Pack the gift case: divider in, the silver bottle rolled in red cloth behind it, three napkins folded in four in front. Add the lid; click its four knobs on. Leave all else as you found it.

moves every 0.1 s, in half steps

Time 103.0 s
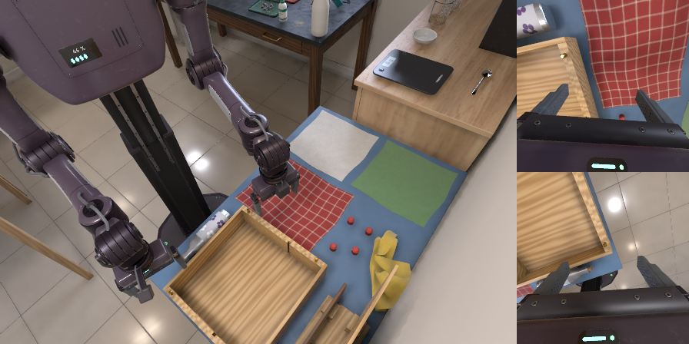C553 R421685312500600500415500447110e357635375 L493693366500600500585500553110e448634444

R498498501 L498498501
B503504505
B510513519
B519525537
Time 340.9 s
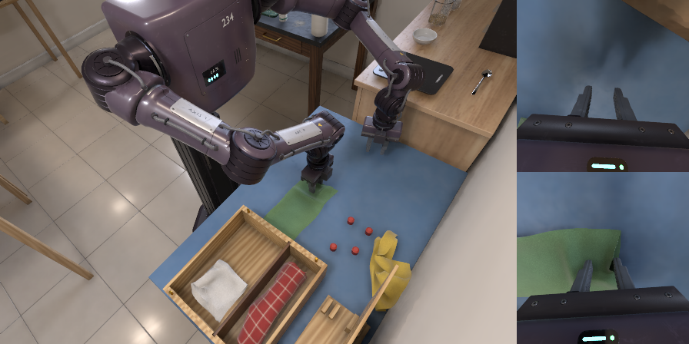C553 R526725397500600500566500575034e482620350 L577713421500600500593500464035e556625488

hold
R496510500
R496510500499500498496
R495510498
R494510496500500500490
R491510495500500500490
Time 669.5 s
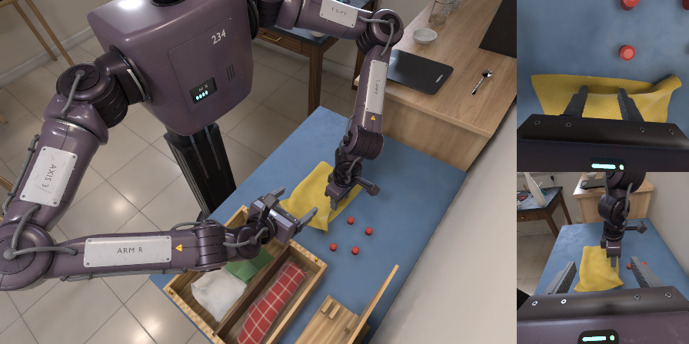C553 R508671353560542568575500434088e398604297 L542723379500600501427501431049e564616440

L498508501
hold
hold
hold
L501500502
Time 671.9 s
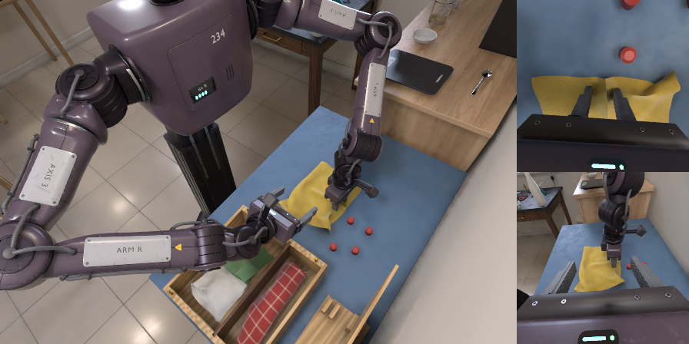C553 R508671354560542568575500434088e398604297 L542726379500600500427500431034e564618439

hold
hold
L499506503501500502494
hold
L497504504500500500500
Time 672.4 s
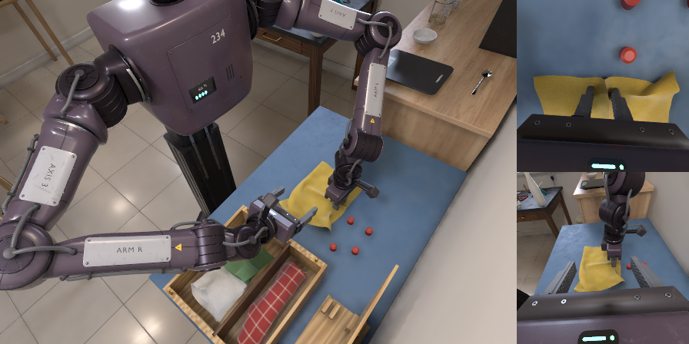C553 R508671354560542568575500434088e398604297 L542725379500600500427500431028e564618439

hold
L497506504500500500495
hold
hold
hold
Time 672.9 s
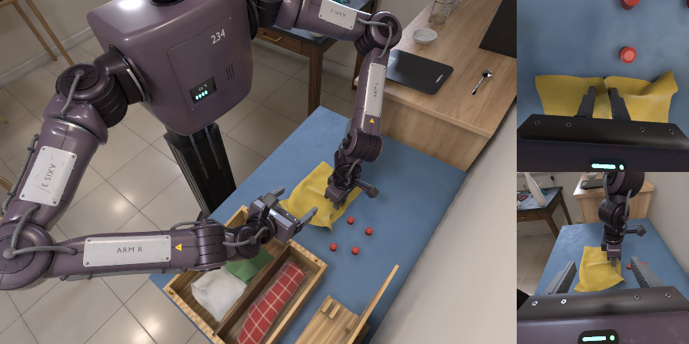C553 R508671354560542568575500434088e398604297 L542726379501600500427500432024e564618439

L498506505501500502494
hold
hold
L499508503
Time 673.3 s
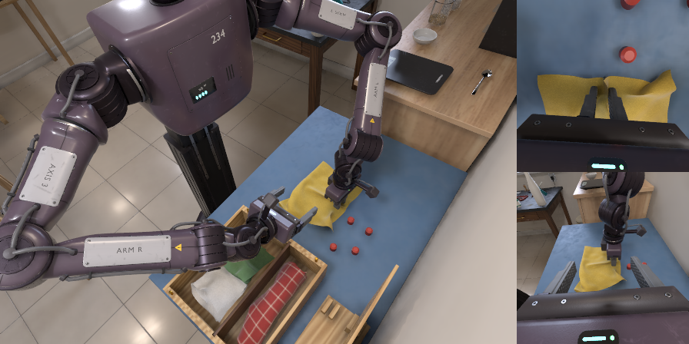C553 R508671354560542568575500434088e398604297 L542726379500600500427500432018e564618439

L499506503500500500494
hold
L497506504
hold
L497506504500500500494
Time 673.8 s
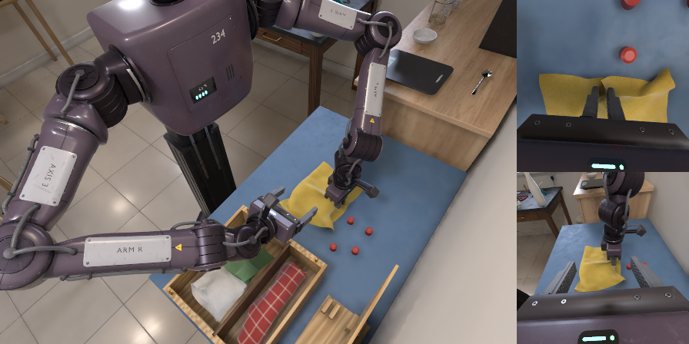C553 R508671354560542568575500434088e398604297 L542726379500600500427500432013e564618439

L497506504500500500494
hold
L497506504
hold
hold
hold
L497504504
hold
hold
hold
L497506504
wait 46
L499498503
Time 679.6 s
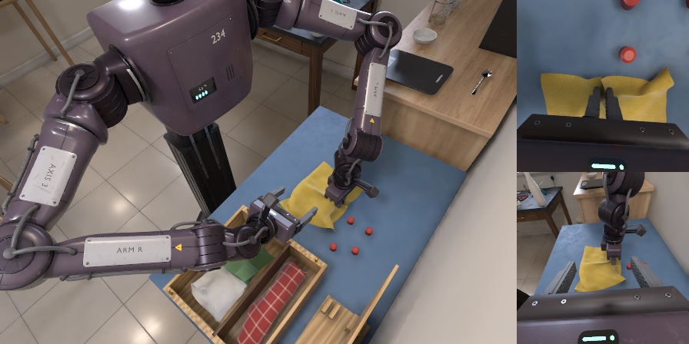C553 R508671354560542568575500434088e398604297 L542725379501600500427500432008e564617439

L499498503501500502505
L498502505
hold
hold
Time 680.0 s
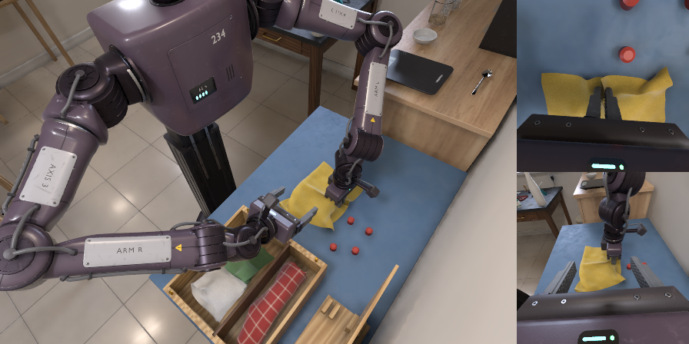C553 R508671353560542568575500434088e398604297 L542725379500600500427500432006e564617439

hold
hold
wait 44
L500498500500500500493
L500498500500500500493
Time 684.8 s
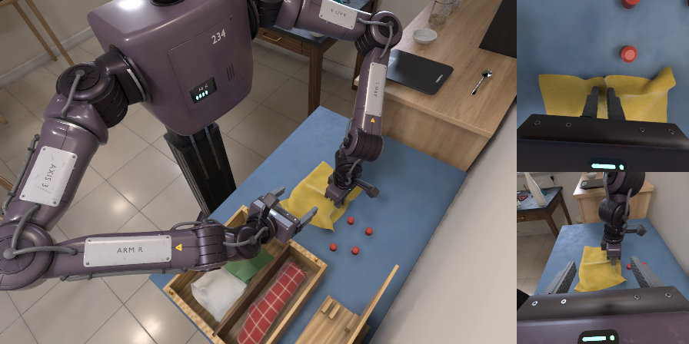C553 R508671354560542568575500434088e398604297 L542725379500600500427500432013e564617439

L498500501499500498493
hold
L499498503500500500500
L499498503500500500495
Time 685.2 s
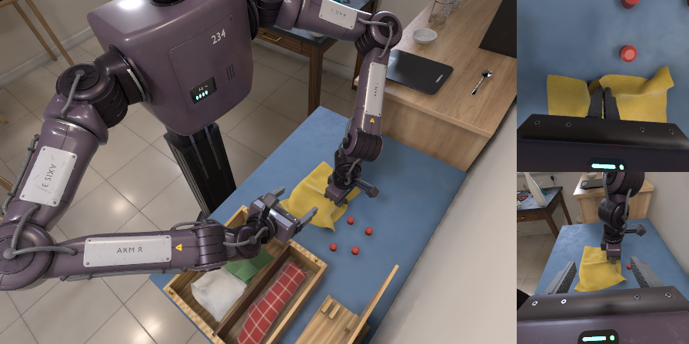C553 R508671354560542568575500434088e398604297 L542725379500600500427500432002e564617439

hold
hold
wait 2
L498492501
L497482504
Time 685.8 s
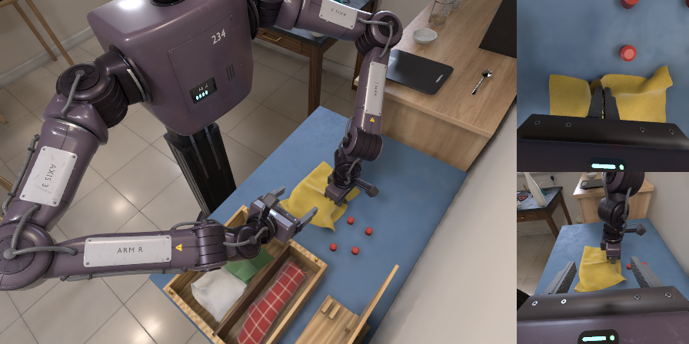C553 R508671354560542568575500434088e398604297 L542724380500600500427500432002e564617440

L496468505
L492456506
L491448509501502502500
L489442510
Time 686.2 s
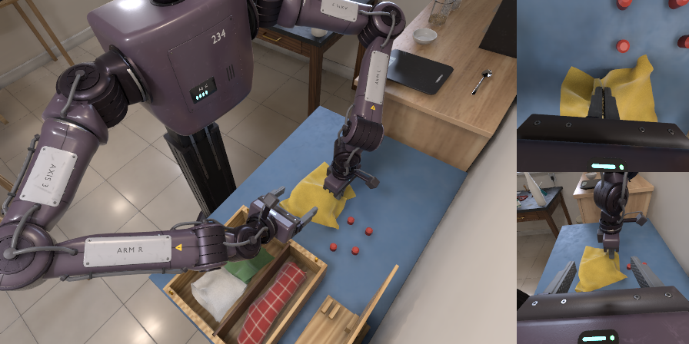C553 R508671354560542568575500434088e398604297 L541714381500600500427500432002e566613442

L489438510500504500500
L489434513500506500500
L487432514500506500500e508464507
L487432514500506500500e510448497
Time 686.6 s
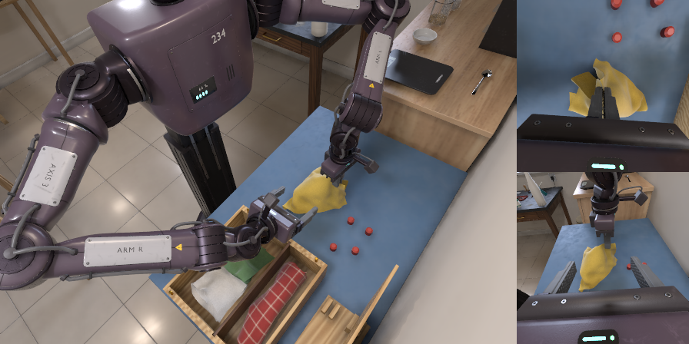C553 R508671354560542568575500434088e398604297 L538699383500600499424500435002e568607446

R499500503502500499500 L489436513501510502500e509442495
R501498502 L490442512501514502500e506442495
R503498505501500497500 L494450510500518500500e504450500
R504498507503500496500 L497456508500522500500e503456501
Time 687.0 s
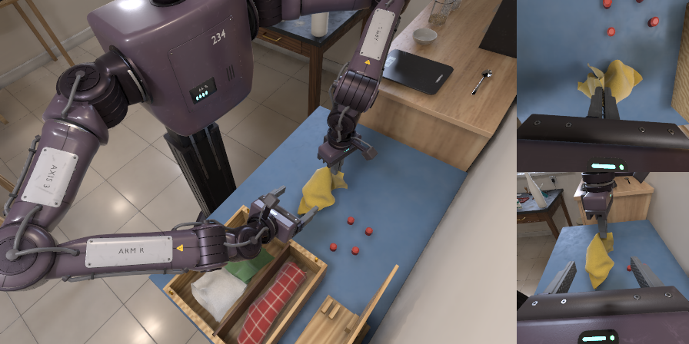C553 R509671354560540569575499434088e399604297 L537687385500600499417499445002e569594447

R505498509504500495500 L498460505500526500500e501460502
R503498510505500497500 L498462505500528500500e501466506
R503496510504502498500 L498462505498526501500e498466510
R505498509503502496500 L499462507498526501500e497464511
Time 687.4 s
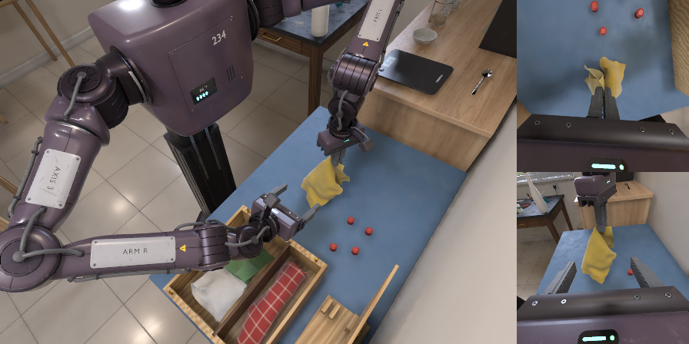C553 R510671356562537570575500434088e399606297 L537679386499600498407499463002e569586448

R505496509504500495500 L499460507500526500500e498470510
R505496509504500495500 L500462504500526500500e498476505
R505500509504500495500 L500464504498526501500e496472509
R505500509 L499462507498528501500e493466513
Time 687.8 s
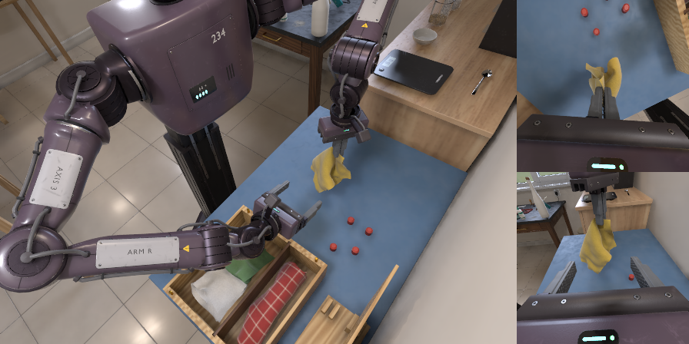C553 R511670358563532571575500434088e401607298 L537670387498600498401498483002e568579451

R505498509503500496500 L499464507500526500500e495470512
R503496510504500495500 L498466505500524500500e495472507
R503498510 L500470504498524501500e491474505
R505498509504500498500 L502474504498524501500e493478508
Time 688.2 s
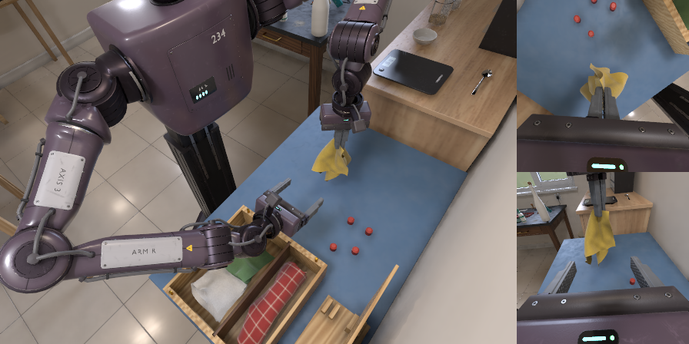C553 R513670360563529572575500434088e402609298 L537663388498600497400498502002e567572454

R506498508504500498500 L500476504498524501500
R505498509503500496500 L500476504500524500500
R505498509503500496500 L502474504499522498500
R505498509503500496500 L502474504497522499500
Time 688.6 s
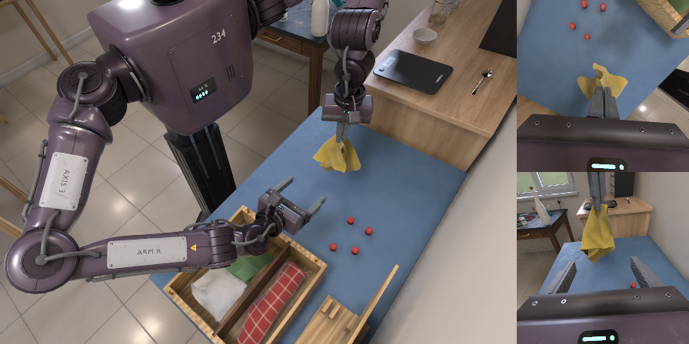C553 R514670361564526572575500434088e403611298 L538658389497600497402498520002e566570457

R505498509503500496500 L500476504498524501500
R505500509504500498500 L500476504498524501500e493482508
R505498509504500498500 L502476504497522499500e489472508
R505498509503500496500 L500476504499522498500
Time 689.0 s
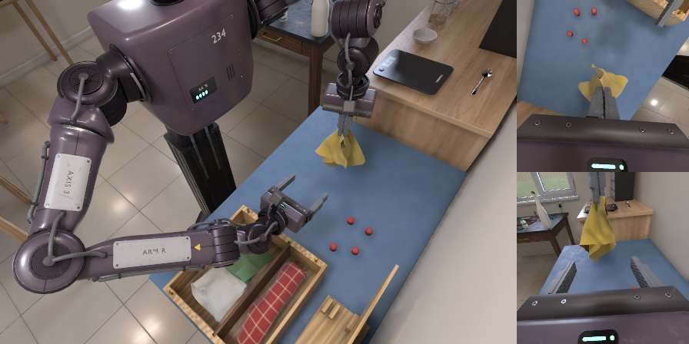C553 R516670363564523573575500434088e405613299 L539653390497600496407499538002e564566460

R505498509503500496500 L500474504500524500500
R505498509503500496500 L502474504498524501500
R505498509504500498500 L500476504498522501500
R505498509504500498500 L500476504499522498500
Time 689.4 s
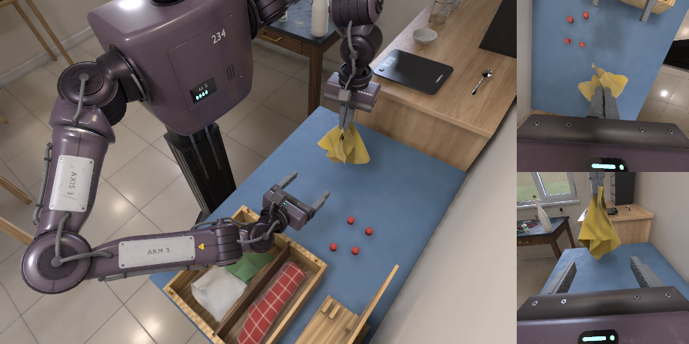C553 R517670365565520574575500434088e406615299 L539647390495600495416499554002e563565463

R505498509503500496500 L500476504499522498500
R504498507503500496500 L500478504498522501500e491484509
R503498505 L499484503498516501500e489480506
R500498504 L499490503500510500500e495484503
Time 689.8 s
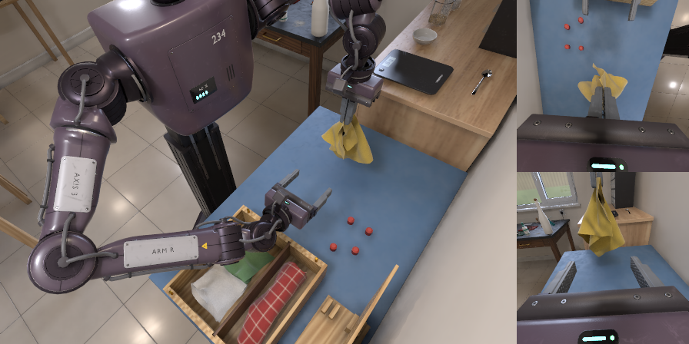C553 R518669366565517574575500434088e407616299 L539643391495600495424499565002e561562465

R499500503 L499494503
hold
hold
hold
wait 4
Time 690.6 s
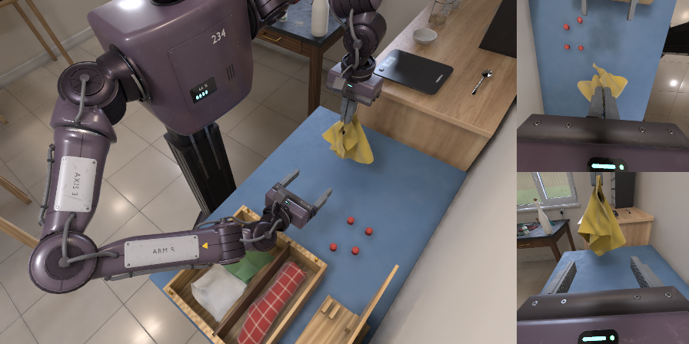C553 R518670366565517574575500434088e407616300 L540643391495600495425499566002e561561465

hold
hold
hold
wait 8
L498500501498500501500
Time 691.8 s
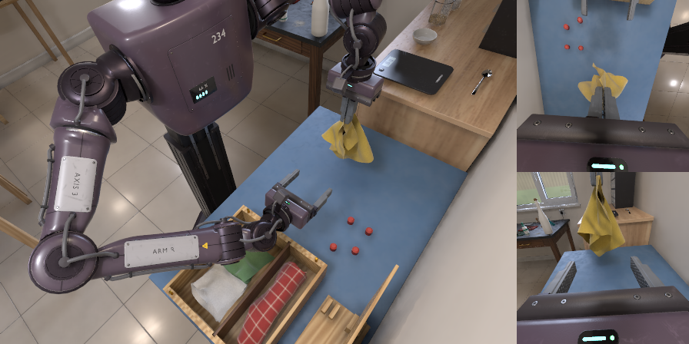C553 R518670366565517574575500434088e407616300 L540643391495600495425499566002e561561465

L498500501495500503500
L497498504493500504500
L497498504490500507500
L499498503489500508500
